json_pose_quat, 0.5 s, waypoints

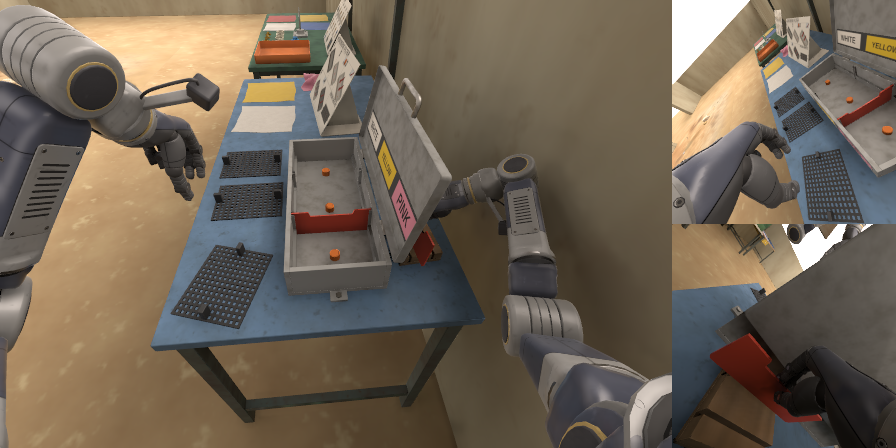R 610 -277 99, 36 27 -89, -1 96 29, 0, tips 15 39 125, 25 52 126, 6 54 125, -10 43 56, -22 42 51. L 532 166 323, 0 0 -100, -100 0 0, 40, tips 15 -19 125, 24 -74 126, 6 -74 125, -10 -40 66, -21 -39 60. Base. Head -8 45. Camera 115 -12 616, 70 -10 -71, -14 -99 0
{"right": {"position": [0.610, -0.277, 0.099], "rotation": [0.180, 0.022, 0.973, 0.144], "gripper": 0.000, "thumb": [0.015, 0.039, 0.125], "index": [0.025, 0.052, 0.126], "middle": [0.006, 0.054, 0.125], "ring": [-0.010, 0.043, 0.056], "little": [-0.022, 0.042, 0.051]}, "left": {"position": [0.532, 0.166, 0.323], "rotation": [0.001, 0.707, -0.707, -0.001], "gripper": 0.040, "thumb": [0.015, -0.019, 0.125], "index": [0.024, -0.074, 0.126], "middle": [0.006, -0.074, 0.125], "ring": [-0.010, -0.040, 0.066], "little": [-0.021, -0.039, 0.060]}, "base": [0.000, 0.000, 0.000], "head": [-0.139, 0.786]}

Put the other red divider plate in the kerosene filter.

{"right": {"position": [0.490, -0.303, 0.116], "rotation": [0.191, 0.285, 0.939, 0.029], "thumb": [0.018, 0.061, 0.116], "index": [0.021, 0.041, 0.122], "middle": [0.006, 0.045, 0.120], "ring": [-0.011, 0.043, 0.056], "little": [-0.021, 0.041, 0.051]}, "left": {"thumb": [0.015, -0.018, 0.125]}, "head": [-0.137, 0.786]}
